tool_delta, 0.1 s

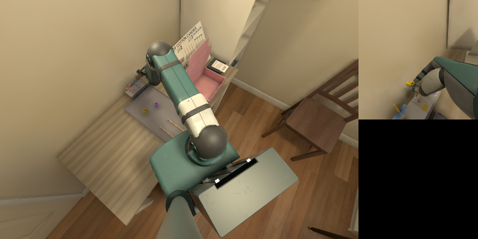R -277 814 739, -75 62 25, 31 -1 95, 1, tips 16 33 125, 16 55 126, 6 44 67. Base. Head -30 66. Camera 943, 0 91 41, 100 0 0

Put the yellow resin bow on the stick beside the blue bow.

R496500503500500500499t501505499i501495498m500500500 B500500500
